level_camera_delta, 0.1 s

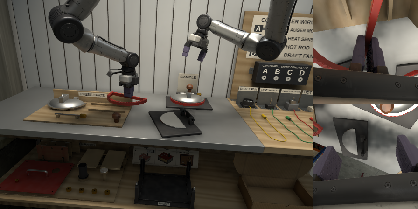R 197 147 1122, -26 96 -4, 87 26 42, 94. L -126 333 1011, -1 100 0, 41 0 91, 8. Base. Camera 433, 2 35 94, 100 -5 0

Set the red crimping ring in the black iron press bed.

R500500500 L556502468500521500492 B500500500
